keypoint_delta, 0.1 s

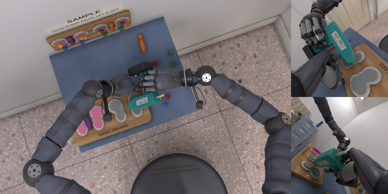R -1 1266 222, -71 70 6, -69 -69 -22, 22, tips 15 26 125, 22 64 125, 5 63 125, -14 62 122, -28 60 109. L -79 1345 210, 0 100 0, -94 0 -34, 12, tips 17 -27 106, 17 -66 107, 6 -43 74, -10 -40 66, -21 -39 59. Base. Camera 2164, 0 99 14, 100 0 0

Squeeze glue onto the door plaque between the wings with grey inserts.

R501498498488490498509511504t499534487i499485495m500492496r500497499l500498500 L508490500496501500505500503t500501500i500500500m500500499r500500500l500500499
